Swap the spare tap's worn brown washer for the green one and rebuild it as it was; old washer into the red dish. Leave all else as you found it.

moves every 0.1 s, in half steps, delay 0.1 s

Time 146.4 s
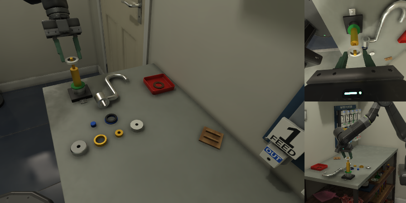C541 R435584396525586456587500550045e383474360

R500516497
hold
R500498497
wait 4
R501498496
hold
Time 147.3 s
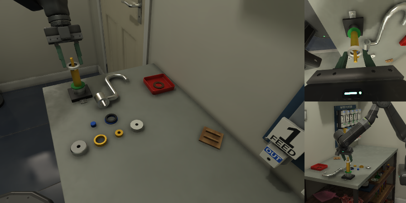C541 R435587396525586456587500550045e384476362

hold
hold
R500506497
R500518497
R500532497
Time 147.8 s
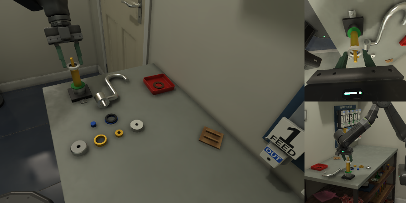C541 R435588395525586457587500550045e384476362

R501542498
R501546498
R500548497
R498546499
